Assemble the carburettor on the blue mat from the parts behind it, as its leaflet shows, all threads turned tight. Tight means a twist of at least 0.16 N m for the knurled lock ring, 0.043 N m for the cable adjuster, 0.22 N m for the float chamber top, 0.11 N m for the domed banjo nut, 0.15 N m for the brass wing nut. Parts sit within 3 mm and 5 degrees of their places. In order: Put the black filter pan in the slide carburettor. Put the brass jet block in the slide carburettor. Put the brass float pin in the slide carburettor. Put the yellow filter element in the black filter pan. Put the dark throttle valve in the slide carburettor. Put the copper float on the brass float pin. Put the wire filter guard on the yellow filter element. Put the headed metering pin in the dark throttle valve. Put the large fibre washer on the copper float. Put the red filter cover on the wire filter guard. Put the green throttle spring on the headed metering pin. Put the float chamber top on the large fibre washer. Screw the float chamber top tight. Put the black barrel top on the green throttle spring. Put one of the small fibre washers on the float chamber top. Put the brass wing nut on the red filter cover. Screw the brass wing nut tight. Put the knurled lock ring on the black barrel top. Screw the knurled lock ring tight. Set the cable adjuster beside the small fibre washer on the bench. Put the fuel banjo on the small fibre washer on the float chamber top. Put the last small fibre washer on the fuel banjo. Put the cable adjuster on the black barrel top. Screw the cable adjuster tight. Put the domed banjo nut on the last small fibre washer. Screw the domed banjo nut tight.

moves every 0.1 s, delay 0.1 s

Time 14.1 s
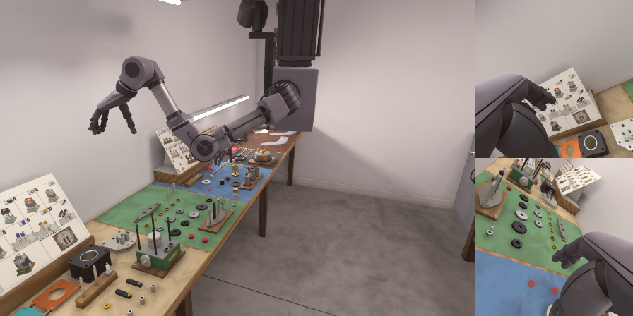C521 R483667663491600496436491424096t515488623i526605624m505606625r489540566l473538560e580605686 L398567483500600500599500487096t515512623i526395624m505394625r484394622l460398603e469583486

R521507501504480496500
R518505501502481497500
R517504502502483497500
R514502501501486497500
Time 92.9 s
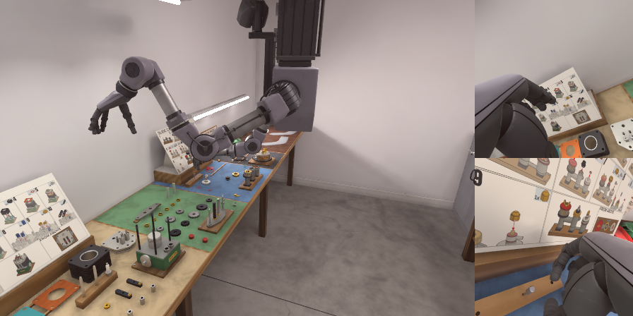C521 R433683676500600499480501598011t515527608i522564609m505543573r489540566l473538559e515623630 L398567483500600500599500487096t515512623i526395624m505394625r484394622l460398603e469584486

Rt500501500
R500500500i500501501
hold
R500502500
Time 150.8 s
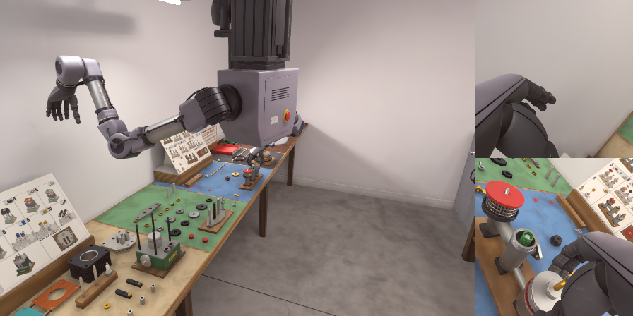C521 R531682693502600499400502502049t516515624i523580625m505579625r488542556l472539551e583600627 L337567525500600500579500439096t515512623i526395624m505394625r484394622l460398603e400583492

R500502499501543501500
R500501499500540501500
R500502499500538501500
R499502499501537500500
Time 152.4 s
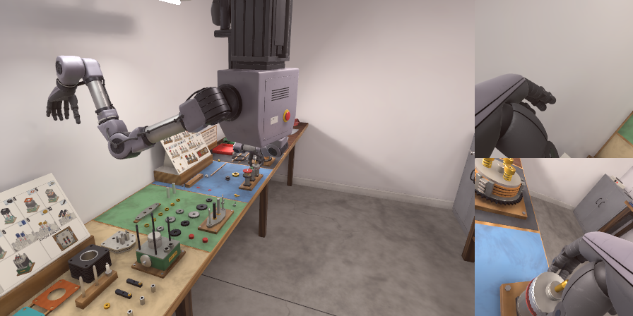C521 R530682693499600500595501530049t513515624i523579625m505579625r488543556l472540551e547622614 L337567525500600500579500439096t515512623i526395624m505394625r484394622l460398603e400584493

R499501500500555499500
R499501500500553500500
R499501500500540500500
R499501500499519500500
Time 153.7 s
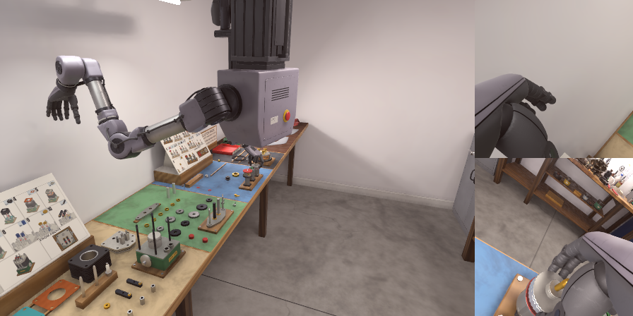C521 R530682693500600500588501453052t514514624i524581625m505581625r488543556l472540551e527607630 L337567526500600500579500439096t515512623i526395624m505394625r484394622l460398603e400583493

R499501500500465500500t500499500i500501500m500501500
R500501499500454500500
R501500500501449500500t500499500
R501500500501448500500
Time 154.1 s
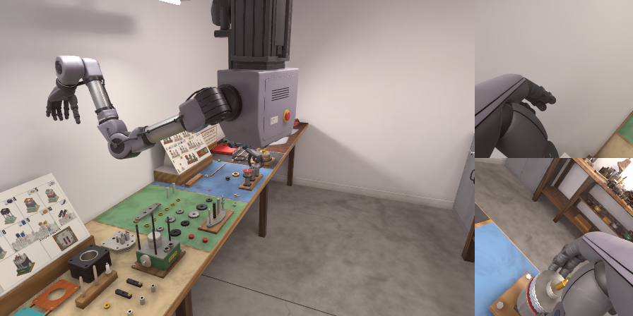C521 R530682693500600500600500504054t515513624i524583625m505583625r488543556l472540551e541620617 L337567525500600500579500439096t515512623i526395624m505394625r484394622l460398603e400583493

R500501499500446500500i500499500
R500500500500447501500t500499500m500499500r500498504l500498504
R501500501501448501500r500499505l501498505
R501500501501447501500r500499505
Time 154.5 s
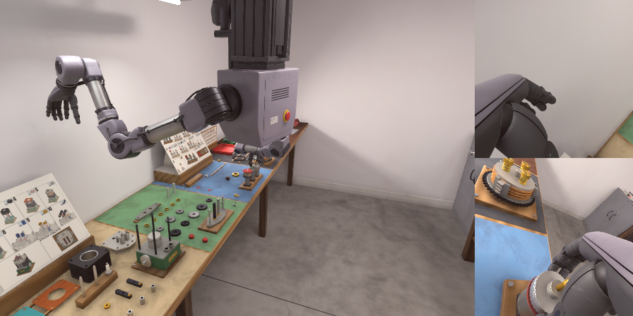C521 R530682693500600499567501574055t514513624i524582625m505582625r488542558l473539553e563623606 L337567525500600500579500439096t515512623i526395624m505394625r484394622l460398603e400583493

R500500500500447501500r500499504l500500503
R500499501500446501500r500499503l500500502
R500500501500447501500r500499503l500500502
R500500500500450501500
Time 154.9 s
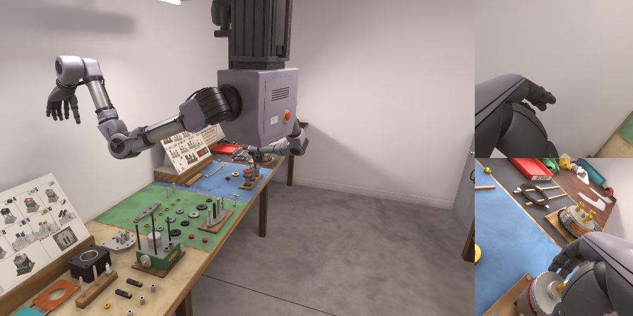C521 R530682693501600499494501600055t515512624i524582625m505582625r489540563l473538557e584615607 L337567525500600500579500439096t515512623i526395624m505394625r484394622l460398603e400583493

R500499500500454502500l500500501
R500499501500457502500r500500501
R501499502499460501500l500500501
R501499502499463500500
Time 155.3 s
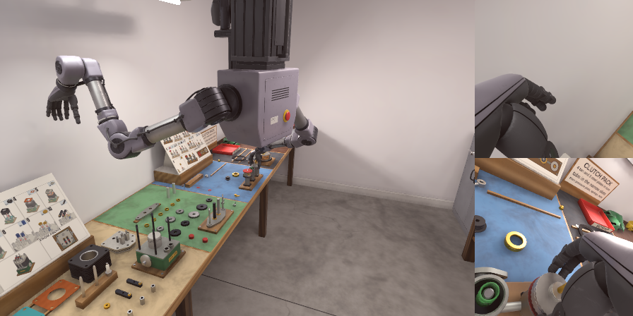C521 R530682692501600500432501574055t515512624i524582625m505582625r489540565l473538558e592604615 L337567525500600500579500439096t515512623i526395624m505394625r484394622l460398603e400583493

R501499502500464501500
R500499501499463501500
R500498501499462500500
R499498502499457500500
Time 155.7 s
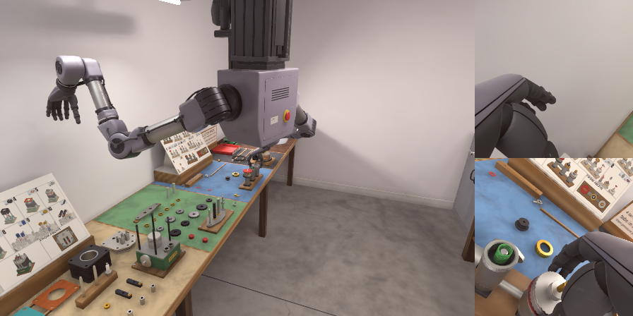C521 R530683692502600500404501527055t515512624i524582625m505582625r489540565l473538559e587600624 L337567525500600500579500439096t515512623i526395624m505394625r484394622l460398603e400584493

R500499502499453501500
R499498501499453501500r500500501
R499498500499458500500
R500499500499464499500
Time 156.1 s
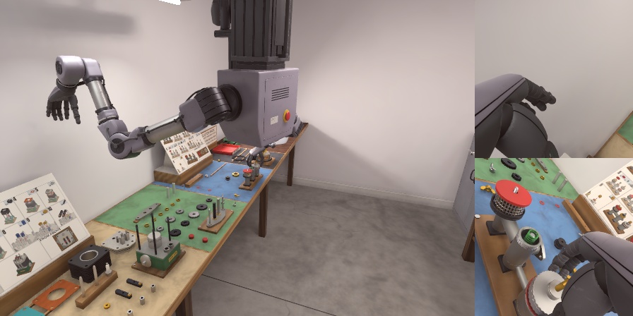C521 R530682693500600502408501462055t515512624i524582625m505582625r489540566l473538559e566602634 L337567526500600500579500439096t515512623i526395624m505394625r484394622l460398603e400584493

R499499498498474500500i500496500m500496500
R498498498i500499500m500495500
R500499498498500499500i500501500m500495500
R500500499499504499500i500502500m500495500
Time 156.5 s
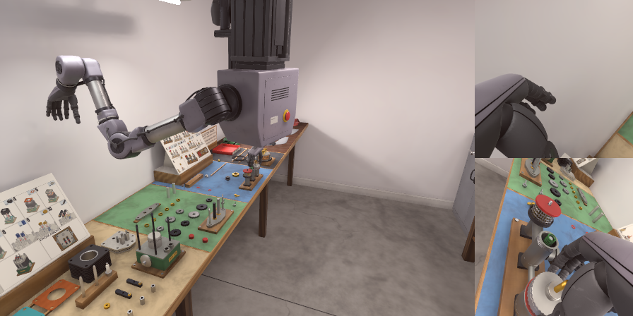C521 R530682692500600501423500437053t514511624i523580625m505578626r489540566l473538559e553599639 L337567526500600500579500439096t515512623i526395624m505394625r484394622l460398603e400584493

R500500500500505499500t501506500i500497500m500498499r500500499
R500500500500504500500t501512500i499493500m500497499r500500497l500500498
R501500501500515500500t502517498i499491499m500494498
R500500502500532500500i500494499r500500497l500500498
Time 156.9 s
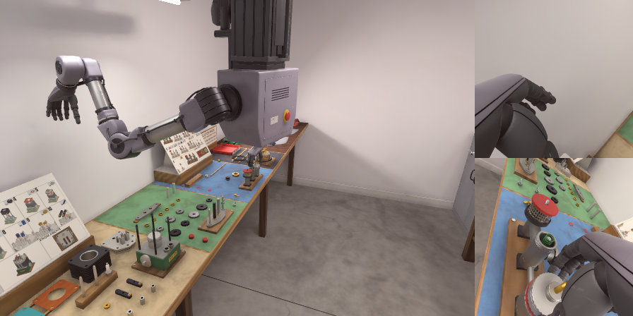C521 R530682692501600500418501442050t514512624i523578625m505577625r489540564l473538558e559601636 L337567526500600500579500439096t515512623i526395624m505394625r484394622l460398603e400583493

R501500500500545500500t501516498i499492499m500492498r500500497l500500498
R500500500500549500500l500500498
R500500499500550501500t501514498r500500497l500500498
R499500499501544501500l500500498
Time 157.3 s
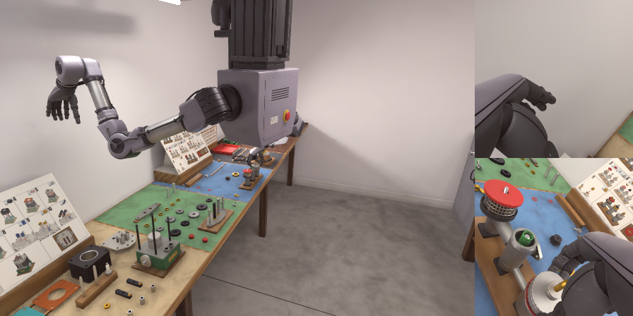C521 R530682693502600499400502504049t514514624i523578625m505577625r489540561l473538555e585600626 L337567525500600500579500439096t515512623i526395624m505394625r484394622l460398603e400583493

R499500499501539501500r500501497l500501498
R499500499501538501500
R499500500500537501500t504515498r500501498l500501498
R499500500500537500500
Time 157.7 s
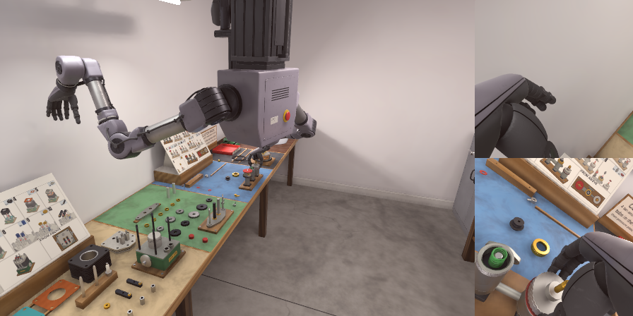C521 R530682693501600499419501558049t513514624i523578625m505577625r488541558l473539553e592602617 L337567526500600500579500439096t515512623i526395624m505394625r484394622l460398603e400583493

R499500500501541500500r500501498l500501498
R499500500501545500500
R499500500501548500500
R499500500501551500500
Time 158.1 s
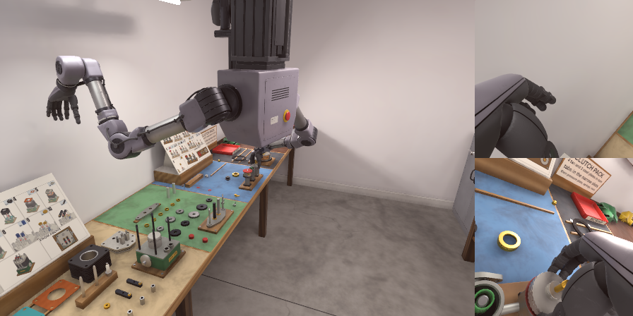C521 R530682693500600499467501595049t514514624i523578625m505577625r488542556l472540551e587613608 L337567526500600500579500439096t515512623i526395624m505394625r484394622l460398603e400584493

R499500500500552499500
R498500500500553499500
R498500501500552499500
R499500501500552499500
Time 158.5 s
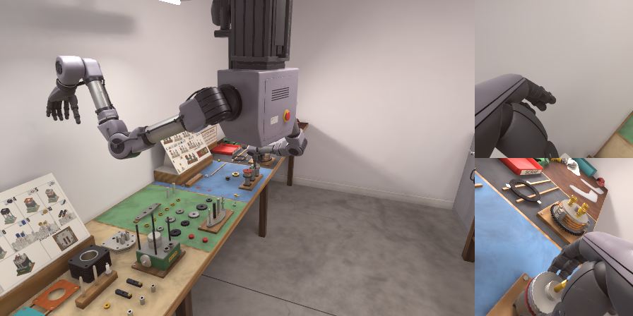C521 R531682693499600500541501591049t514514624i523578625m505577625r488542556l472540551e568622606 L337567525500600500579500439096t515512623i526395624m505394625r484394622l460398603e400584493

R499500501500553499500
R499500500500552499500
R499500500499553499500
R499500501499553500500
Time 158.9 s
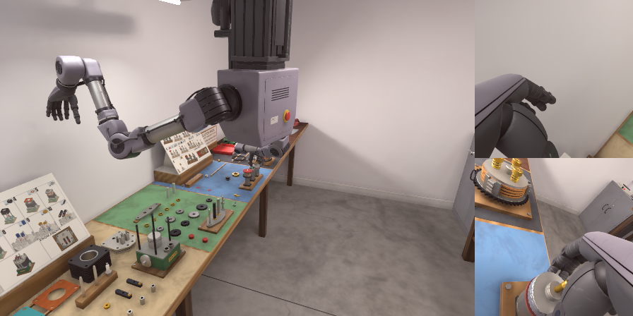C521 R531682693499600501593501537049t514513624i523578625m505577625r488542556l472540551e546621614 L337567525500600500579500439096t515512623i526395624m505394625r484394622l460398603e400584493

R499500501500553500500
R499499500500551499500
R499499500499539499500
R499499500499520500500
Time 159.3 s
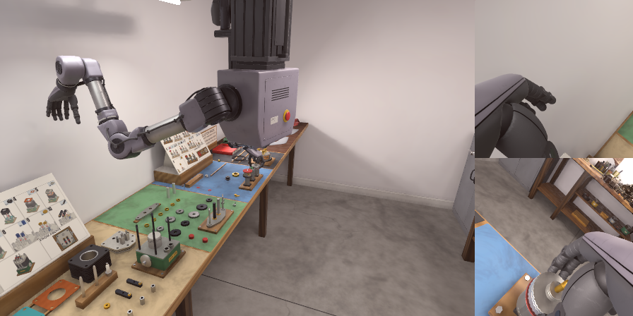C521 R531682693500600501593501464049t514514624i523578625m505577625r488542556l472540551e530610628 L337567525500600500579500439096t515512623i526395624m505394625r484394622l460398603e400584493

hold
hold
Rm500493499r500501500
R500500501500501500500t501507500i500496500m500497500
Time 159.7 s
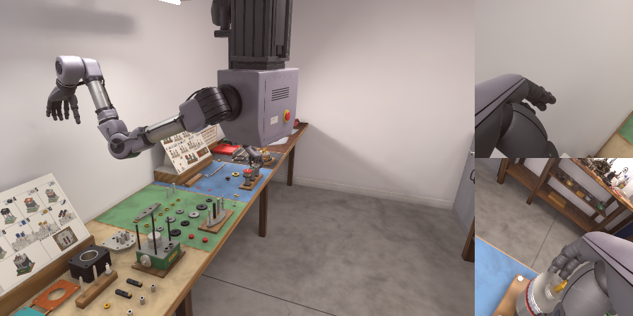C521 R531682692500600500590501456049t515514624i523578625m505577625r488542556l472540551e529608629 L337567525500600500579500439096t515512623i526395624m505394625r484394622l460398603e400584493

R500500501500503500500t499500500i500500501m500499500r500499500
R499499501500504500500t500499500i500501500m500501500r500499500
R499500501500500500500
R500500501500482500500t501499500i500501500m500501500
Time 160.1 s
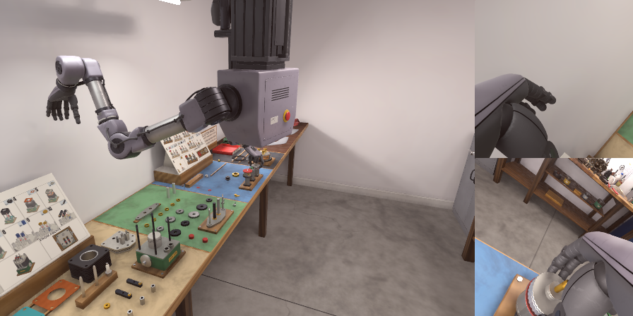C521 R531682693500600500588500452052t514512624i523580626m505579626r488542556l472540551e527607630 L337567525500600500579500439096t515512623i526395624m505394625r484394622l460398603e400584493

R500500501500463500500t501498500i500501500
R500501499500451500500i500501500m500500499
R499501500500448500500t500499500
R500501500500447500500
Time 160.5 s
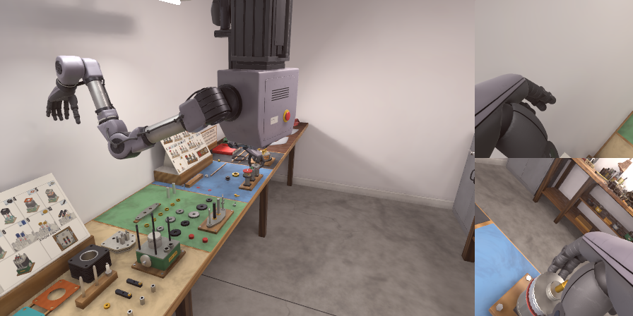C521 R530682693500600500600500506055t515511624i524581626m505581625r488542556l472540551e542620617 L337567525500600500579500439096t515512623i526395624m505394625r484394622l460398603e400583493

R500500500500447501500
R500499500501447501500
R500500500501446501500
R499501500500447501500t500501500m500501501r500499504l500499503
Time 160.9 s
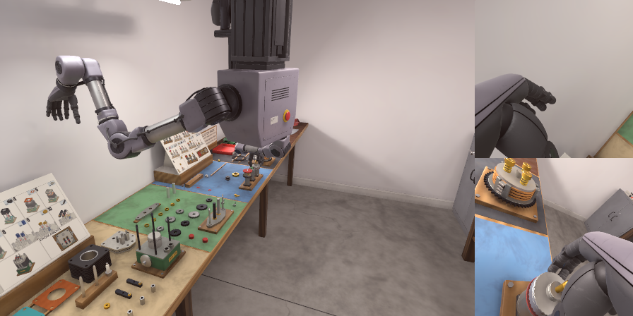C521 R530682693500600500566500575056t515510624i524581626m505581625r488542556l472540551e564623606 L337567525500600500579500439096t515512623i526395624m505394625r484394622l460398603e400583493

R500500501500446501500r500499505l500499504
R500500501500447501500m500501500r500499505l500499504
R500500500500448501500r500499504l500499503
R500500500500450501500r500499504l500499503
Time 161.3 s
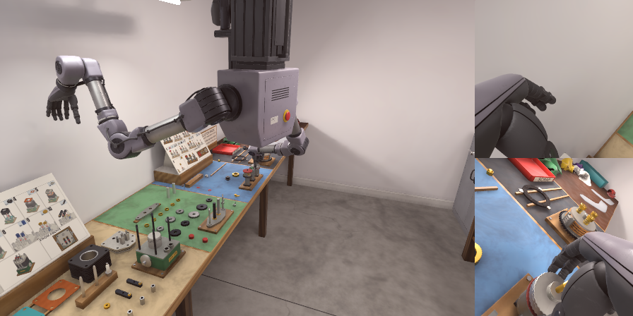C521 R530682693501600499493501600056t515511624i524581626m505582625r489541561l473539555e585615607 L337567525500600500579500439096t515512623i526395624m505394625r484394622l460398603e400583493

R501499501500453501500l500499503
R501499501499457501500r500500503
R501499501499460501500t500501500l500500502
R501500501499463501500l500500501
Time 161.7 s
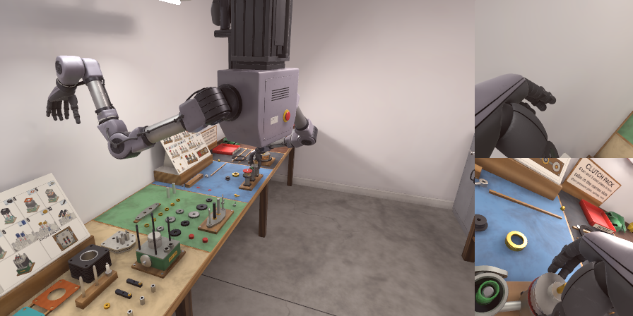C521 R530682692501600500432501573056t515511624i524581626m505582625r489540565l473538558e592604615 L337567525500600500579500439096t515512623i526395624m505394625r484394622l460398603e400583493

R501500502499463501500
R500499502499464501500
R500498501499463501500
R500498501499458500500
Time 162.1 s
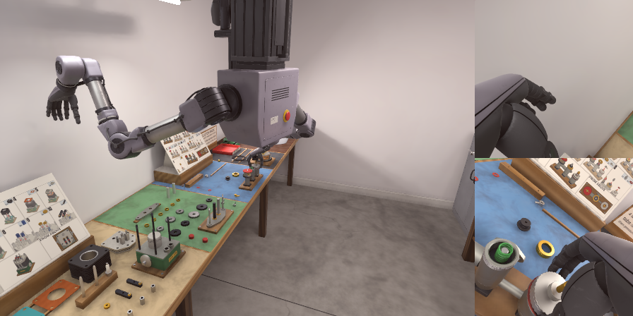C521 R530683692501600500403501526055t515512624i524581626m505582625r489540566l473538559e587600624 L337567525500600500579500439096t515512623i526395624m505394625r484394622l460398603e400584493

R500498502499452500500
R499499501499454501500
R499499500498460501500
R500499499498465500500
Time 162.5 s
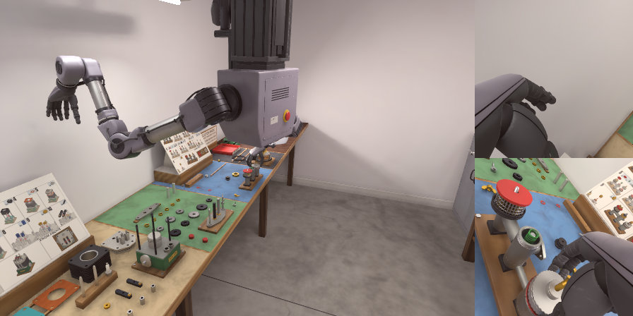C521 R531683693500600502408501462055t515512624i524581626m505582625r489540566l473538559e565602634 L337567526500600500579500439096t515512623i526395624m505394625r484394622l460398603e400584493

R498498498498474499500t500504500m500497500
R498498497498489499500t500505500m500495500
R499499498499500499500t500501500
R499499499499504500500m500495500
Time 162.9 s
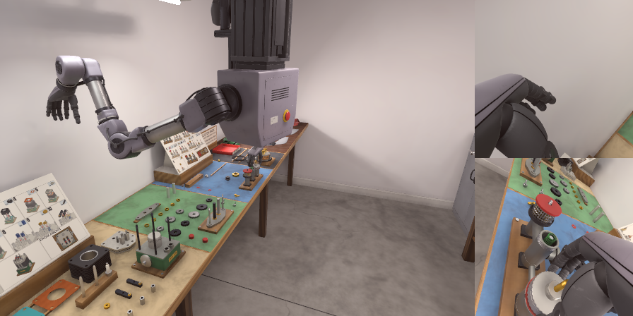C521 R530682692500600500423501437053t514512624i524582626m505579625r489540566l473538559e553600638 L337567526500600500579500439096t515512623i526395624m505394625r484394622l460398603e400584493

R499500499499504500500t501506500i500498500m500499500
R500500500500504500500t502513499i500495499m500497499r500500498l500500498
R501500501500513500500t502518498i499493499m500495499r500500497
R500500501500530500500l500500497
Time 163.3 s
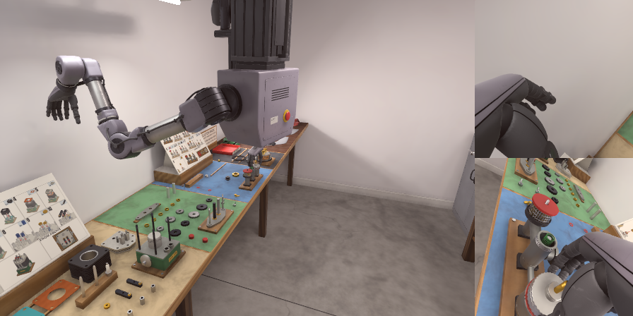C521 R530682692501600500418501442051t514513624i523579625m505578625r489540565l473538558e558601636 L337567526500600500579500439096t515512623i526395624m505394625r484394622l460398603e400583493

R500500500500542500500t502517498i500494500m500492499r500500497
R499500499500548500500t501515498m500492498r500500497l500500498
R499500499500549501500i499493499l500500498
R499500499500545501500r500500497l500500498
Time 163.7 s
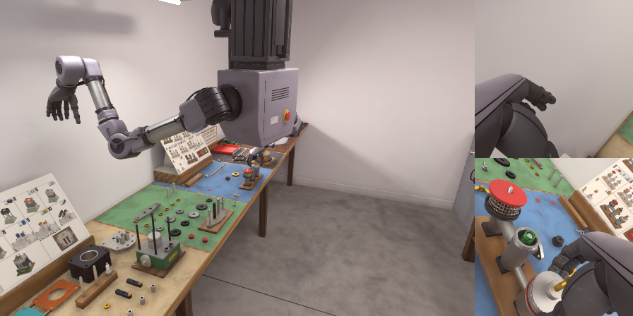C521 R530682693502600500400502501049t514514624i523579625m505578625r489540561l473538555e584600626 L337567526500600500579500439096t515512623i526395624m505394625r484394622l460398603e400583493

R499501500500540501500
R499500500501539501500t503516498r500501497l500501498
R499500500501538501500
R498500500501537501500
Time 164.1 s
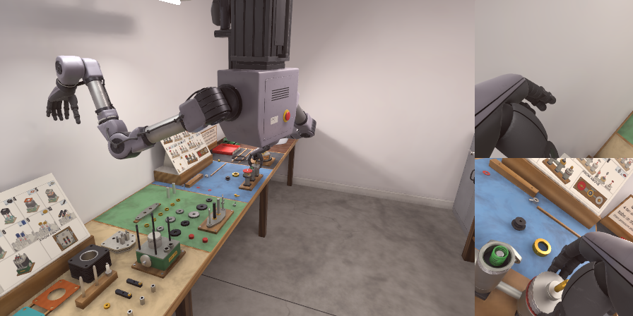C521 R530682693501600499418501557049t514514624i523578625m505578625r488541558l473538553e592602617 L337567526500600500579500439096t515512623i526395624m505394625r484394622l460398603e400583493

R498500500501539500500r500501499l500501498
R498500500501543500500
R498500500501546500500
R499500501501550500500t504516498r500501499l500501500
